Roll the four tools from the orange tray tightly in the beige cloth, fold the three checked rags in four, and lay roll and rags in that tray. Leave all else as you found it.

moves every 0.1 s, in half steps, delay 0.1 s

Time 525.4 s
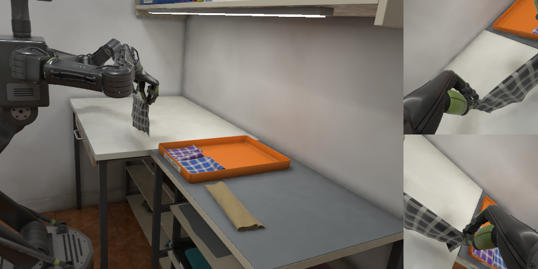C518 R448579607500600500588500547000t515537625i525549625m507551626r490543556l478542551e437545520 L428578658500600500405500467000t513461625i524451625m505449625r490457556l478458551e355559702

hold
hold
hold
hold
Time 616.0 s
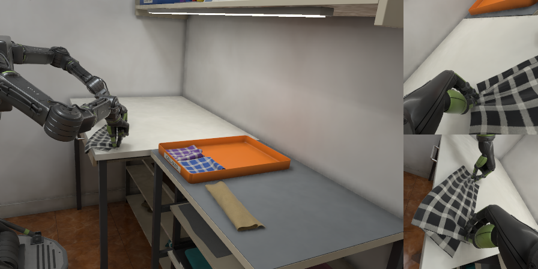C518 R418622588501600502508498600000t514540625i523557625m504552627r490540561l479540556e406572487 L410622647502600500403502477000t515459625i525449626m506453623r490460563l479461557e326549684

Rr500501497l500500498 Lr500500497l500500498
Rl500500498 Lr500500497l500500498
Rr500501498l500501498 Ll500500498
Rr500501498l500501498 Lr500499497l500499498
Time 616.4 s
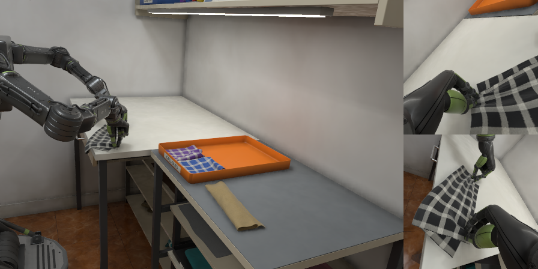C518 R417622588501600502508498600000t514540625i523557625m504552627r490541558l479540553e406572487 L410622648502600500403502477000t515459625i525449626m506453623r490460559l479461554e326549684

Ll500499498
Rr500501499l500501499
Rr500501499l500501499 Lr500499499l500499499
hold
Rr499502499 Lr499499499l500499499
Lr499499499
R498504498 L496502501
R498500498 L496498501r500498499
R498496500498500500500 L496494499500500502500
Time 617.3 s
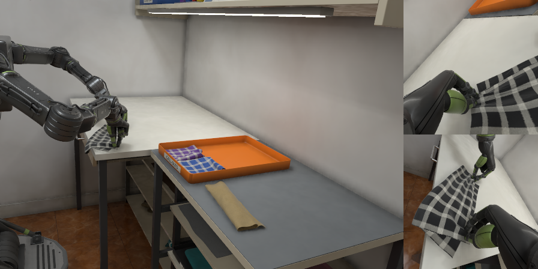C518 R417622588501600502508498600000t514540625i523557625m504552627r490543556l478542551e406572487 L410621648502600500403502477000t515459625i525449626m506453623r490458556l478459551e326549684

R496490499 L497488497r500499500
R496482499498500500500 L495482497500500502500
R494474499498502500500 L491476496
R492468500498504500500 L487468495500498500500
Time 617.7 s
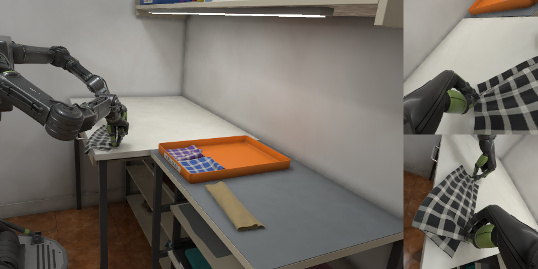C518 R417620588501600501508499600000t514540625i523557625m504552627r490543556l478542551e407571488 L410619647500600500403500477000t515459625i525449626m506453623r490457556l478458551e325547685

R492464498500506500500 L485464495500496500500e495480503
R492462498500508500500 L483462492500496500500e495478503
R493466496500508500500 L483464492e495478503
R494474499e506486499 L487474495500498502500e495486503
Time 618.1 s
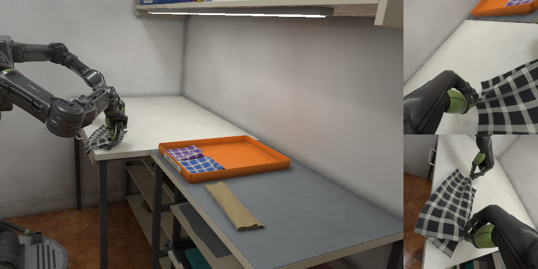C518 R416613587501600500512500599000t514540625i523557625m504552627r490543556l478542551e407568487 L407613646501600500403501475000t515459625i525449626m506453623r490457556l478458551e324544685

R494480499500502500500 L491482496
R498488500500502500500 L497488497500498500500
hold
hold
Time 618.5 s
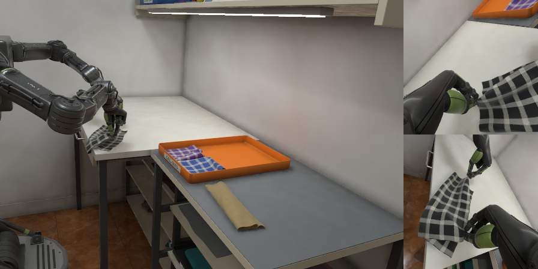C518 R415610587501600500515500599000t514540625i523557625m504552627r490543556l478542551e408566487 L405609645500600500403500474000t515459625i525449626m506453623r490457556l478458551e323542686

hold
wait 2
R492488498 L491488496
R486476497500502500500 L481478494
R479456493 L469460491500498500500
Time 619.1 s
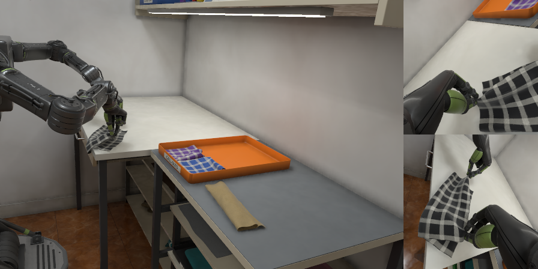C518 R415609587500600500515500599000t514540625i523557625m504552627r490543556l478542551e408566487 L405608645500600500403500474000t515459625i525449626m506453623r490457556l478458551e322541686

R469442491500504500500 L460448487500496500500
R463432490500504500500 L452438486500496500500
R463428490500504500500 L448434485502496500500
R463426490 L448432485502494500500
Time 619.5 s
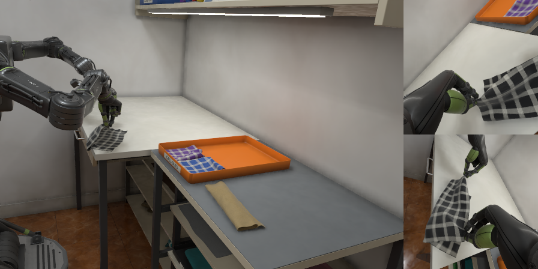C518 R409598585501600500517500599000t514540625i523557625m504552627r490543556l478542551e409562486 L397598643500600500404500472000t515459625i525449626m506453623r490457556l478458551e317537688

R463428490500504500500 L448434485500494502500e475462503
R463428492500504502500 L448434485500494502500
R463428490500504502500 L448432485500494500500
R465426490e510456508 L448432485500492500500
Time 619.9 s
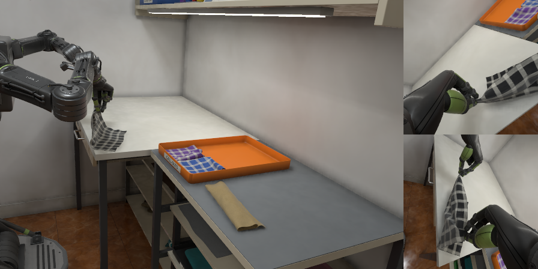C518 R402583583501600500520500598000t514540625i523557625m504552627r490543556l478542551e412556487 L386584640500600500405500468000t515458625i525449626m506453623r490457556l478458551e311530689

R465428490500504500500 L448434485500492502500
R463426490 L450432483500494502500
R464428488500504502500 L450432483500492502500
R466430488 L454434484500492500500
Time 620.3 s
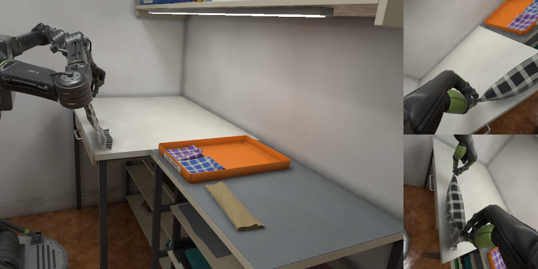C518 R395567581501600500522500597000t514540625i523557625m504552627r490543556l478542551e414546490 L375570636500600500407500463000t515458625i525449626m506453623r490457556l478458551e306523689

R470436489500504500500 L458440485500494500500
R477452493 L470454489500496502500
R485468495 L479470493500496502500
R493484496 L491486496
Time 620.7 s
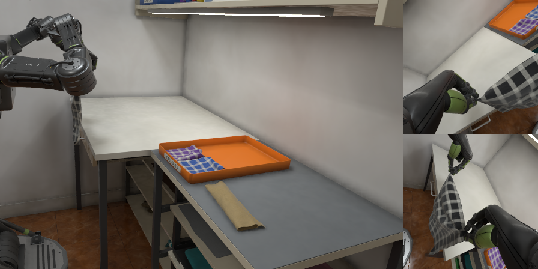C518 R388554579501600500525500597000t514540625i523557625m504552627r490543556l478542551e415538494 L366557633500600500409500459000t515458625i525449626m506453623r490457556l478458551e302517688

hold
L498498498
hold
hold
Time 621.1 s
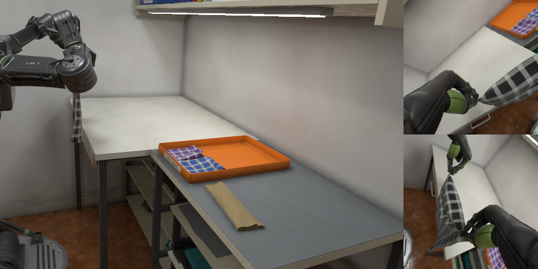C518 R388553579500600499525500597000t514540625i523557625m504552627r490543556l478542551e415536494 L365556633500600500409500458000t515458625i525449626m506453623r490457556l478458551e302516688

hold
R498498500
hold
hold
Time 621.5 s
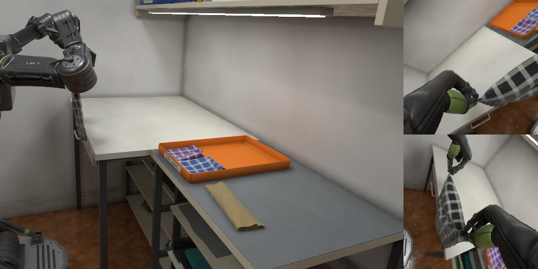C518 R388553579500600499525500597000t514540625i523557625m504552627r490543556l478542551e415536494 L365556633500600500409500458000t515458625i525449626m506453623r490457556l478458551e302516688

hold
hold
hold
hold
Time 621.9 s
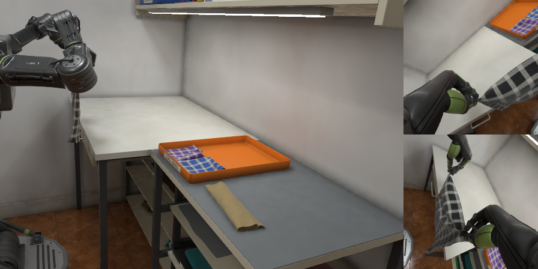C518 R388553579500600499525500597000t514540625i523557625m504552627r490543556l478542551e415536494 L365556633500600500409500458000t515458625i525449626m506453623r490457556l478458551e302516688

hold
hold
hold
hold
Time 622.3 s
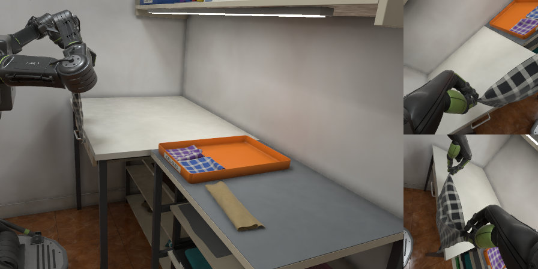C518 R388553579500600499525500597000t514540625i523557625m504552627r490543556l478542551e415536494 L365556633500600500409500458000t515458625i525449626m506453623r490457556l478458551e302516688

hold
hold
hold
hold
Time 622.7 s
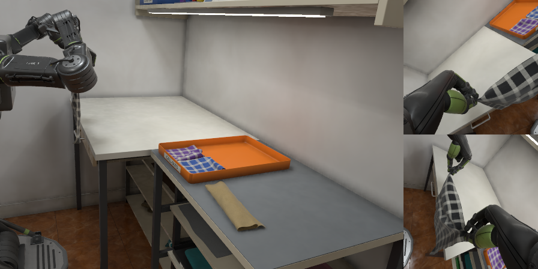C518 R388553579500600499525500597000t514540625i523557625m504552627r490543556l478542551e415536494 L365556633500600500409500458000t515458625i525449626m506453623r490457556l478458551e302516688

hold
hold
hold
hold
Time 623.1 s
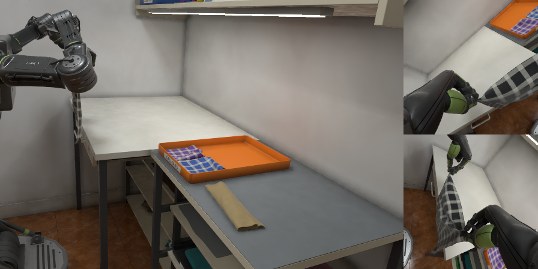C518 R388553579500600499525500597000t514540625i523557625m504552627r490543556l478542551e415536494 L365556633500600500409500458000t515458625i525449626m506453623r490457556l478458551e302516688

hold
hold
hold
hold
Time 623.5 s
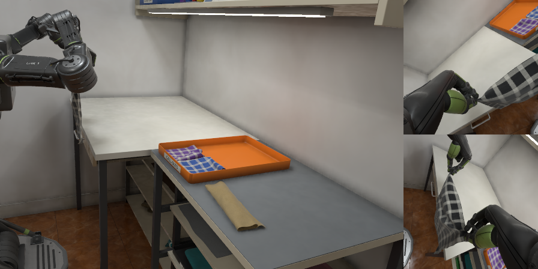C518 R388553579500600499525500597000t514540625i523557625m504552627r490543556l478542551e415536494 L365556633500600500409500458000t515458625i525449626m506453623r490457556l478458551e302516688

hold
hold
hold
hold
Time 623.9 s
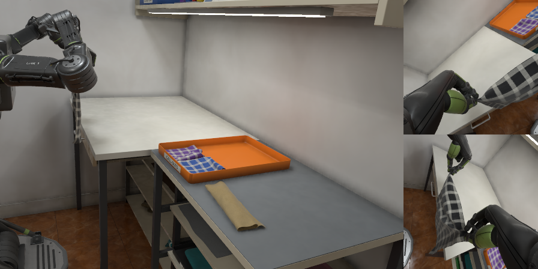C518 R388553579500600499525500597000t514540625i523557625m504552627r490543556l478542551e415536494 L365556633500600500409500458000t515458625i525449626m506453623r490457556l478458551e302516688

hold
hold
hold
hold
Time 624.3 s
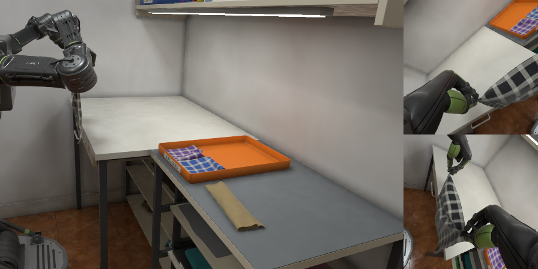C518 R388553579500600499525500597000t514540625i523557625m504552627r490543556l478542551e415536494 L365556633500600500409500458000t515458625i525449626m506453623r490457556l478458551e302516688

hold
R500508500499500504500 L500508500499502504500
R504522501498500508500 L504520501496506507500
R512542503495502513500 L509540504493510513500
